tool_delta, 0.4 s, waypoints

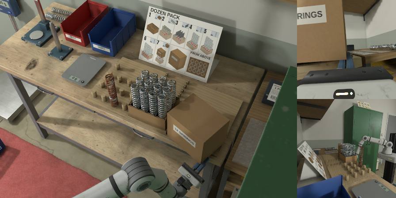R 192 1288 718, 70 -34 63, 67 0 -74, 3. Base. Camera 1300, -4 77 64, 100 5 0

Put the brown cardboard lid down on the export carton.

R509499504500500500497 B500500500
